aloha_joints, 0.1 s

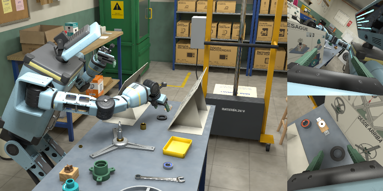R joints 105 -2 -67 54 -110 65 -10, 665 112 67, 29 50 -82, 87 -50 0, 75. L joints 22 49 49 134 -39 76 -9, 297 289 291, 22 -97 -7, -89 -23 40, 110. Torso joints 384. Base. Camera 735 -1708 847, -9 93 -36, 100 10 0
[0.383, 0.852, 0.850, 2.344, -0.681, 1.335, -0.149, 1.00, 1.827, -0.036, -1.170, 0.947, -1.919, 1.139, -0.167, 0.68, 0.384, 0.000, 0.000, 0.000]

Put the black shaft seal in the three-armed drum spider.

[0.383, 0.852, 0.850, 2.344, -0.681, 1.335, -0.149, 1.00, 1.790, -0.033, -1.184, 0.938, -1.931, 1.102, -0.182, 0.68, 0.384, 0.000, 0.000, 0.000]
